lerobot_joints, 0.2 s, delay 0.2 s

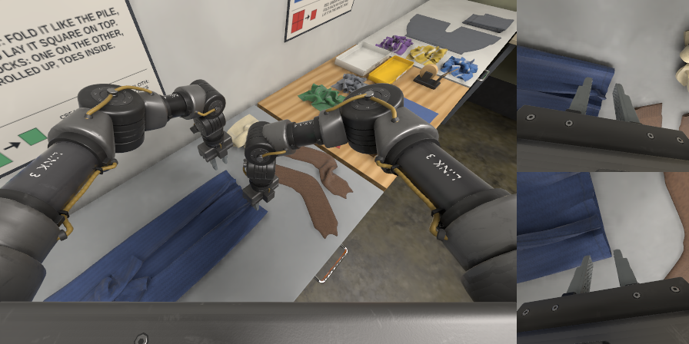R joints 81 -3 -116 81 -64 -5 -47, 471 -8 886, 0 -1 -100, 67 -74 0, 34. L joints 80 6 -110 50 -68 6 0, 624 145 907, 0 0 -100, 68 -74 0, 34. Torso joints 866. Base. Head 0 54. Camera 123 0 1552, 58 0 -81, 0 -100 0
{"right_j1.pos": 80.9, "right_j2.pos": -3.1, "right_j3.pos": -116.1, "right_j4.pos": 81.2, "right_j5.pos": -63.7, "right_j6.pos": -5.2, "right_j7.pos": -47.0, "right_grip.pos": 31, "left_j1.pos": 80.3, "left_j2.pos": 5.9, "left_j3.pos": -110.0, "left_j4.pos": 50.1, "left_j5.pos": -67.5, "left_j6.pos": 5.7, "left_j7.pos": -0.3, "left_grip.pos": 31, "t1.pos": 866.3, "forward.pos": 0.0, "left.pos": 0.0, "turn_left.pos": 0.0, "pan.pos": 0.1, "tilt.pos": 54.4}

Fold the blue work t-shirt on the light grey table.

{"right_j1.pos": 77.9, "right_j2.pos": -4.1, "right_j3.pos": -117.7, "right_j4.pos": 78.8, "right_j5.pos": -61.8, "right_j6.pos": -6.8, "right_j7.pos": -48.5, "right_grip.pos": 31, "left_j1.pos": 76.1, "left_j2.pos": 2.6, "left_j3.pos": -112.6, "left_j4.pos": 42.1, "left_j5.pos": -64.0, "left_j6.pos": 7.2, "left_j7.pos": -4.2, "left_grip.pos": 31, "t1.pos": 866.2, "forward.pos": 0.0, "left.pos": 0.0, "turn_left.pos": 0.0, "pan.pos": 0.1, "tilt.pos": 54.4}
